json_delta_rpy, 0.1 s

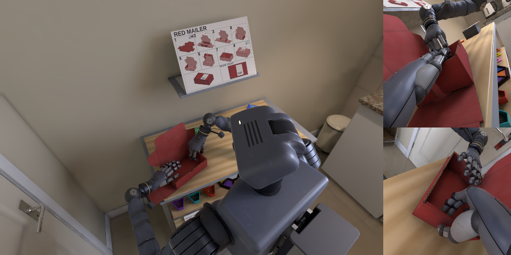R 494 -94 56, 0 1 -100, -9 100 1, 26, tips 15 29 124, 24 70 125, 6 69 126, -10 40 66, -22 40 59. L 473 98 15, 0 -60 -80, -20 79 -59, 30, tips 56 -103 75, 26 -143 97, 4 -153 102, -17 -145 97, -40 -122 87. Base. Camera -89 298 940, 62 -39 -69, -59 -81 -7

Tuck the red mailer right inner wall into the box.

{"right": {"position": {"x": 0.7, "y": -1.1, "z": -1.0}, "rotation": {"roll": -2.1, "pitch": -0.5, "yaw": 0.0}, "grip": 0.23, "thumb": {"thumb_x": 0.1, "thumb_y": 2.3, "thumb_z": 0.1}}, "left": {"position": {"x": -0.2, "y": 0.0, "z": 0.8}, "grip": 0.32, "thumb": {"thumb_x": 1.4, "thumb_y": 0.2, "thumb_z": -0.1}, "little": {"little_x": 0.5, "little_y": -0.9, "little_z": -0.9}}}
